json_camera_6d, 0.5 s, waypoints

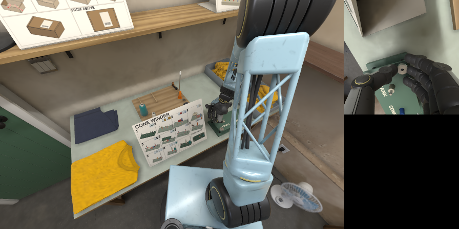R 296 23 896, -3 59 81, -8 -81 59, 18, tips 0 -21 175, 30 15 177, 0 21 178, -30 14 176. Base. Camera 1596, 0 -59 -81
{"arm": {"position": [0.296, 0.023, 0.896], "rotation": [-0.996, 0.046, -0.074, -0.080, -0.807, 0.585], "gripper": 0.018, "thumb": [0.000, -0.021, 0.175], "index": [0.030, 0.015, 0.177], "middle": [0.000, 0.021, 0.178], "ring": [-0.030, 0.014, 0.176]}, "base": [0.000, 0.000, 0.000]}

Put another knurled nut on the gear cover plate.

{"arm": {"position": [0.295, 0.024, 0.897], "rotation": [-0.593, -0.651, 0.474, 0.805, -0.469, 0.364], "gripper": 0.004, "thumb": [0.000, -0.016, 0.174], "index": [0.030, 0.014, 0.176], "middle": [0.000, 0.012, 0.175], "ring": [-0.030, 0.014, 0.176]}, "base": [0.000, 0.000, 0.000]}
